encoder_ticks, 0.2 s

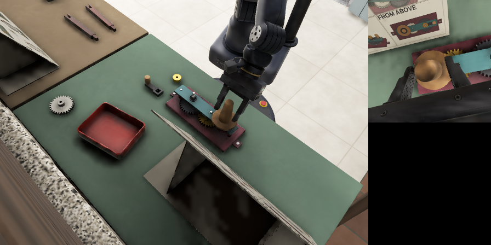R joints -21 21 101 -29 35 -126, 517 112 106, 49 -11 -86, -21 -98 0, 52. Torso joints 417. Base. Camera 1043 220 761, -53 -24 -81, -48 87 6
1806,2291,3197,1720,2447,614,52,417,0,0,2048

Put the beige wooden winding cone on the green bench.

1805,2291,3198,1719,2447,615,12,417,0,0,2048
